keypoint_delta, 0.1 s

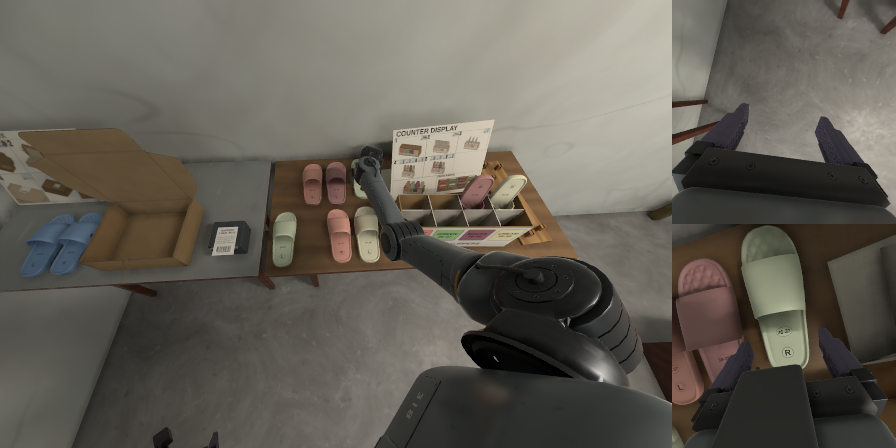R 125 768 672, 0 94 34, 100 0 -1, 94. L -341 719 -202, -35 93 13, 91 30 29, 94. Base. Head -49 60. Camera 1586, 0 87 50, 100 0 0

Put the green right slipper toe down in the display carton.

R501526499 L500500500 B500500500
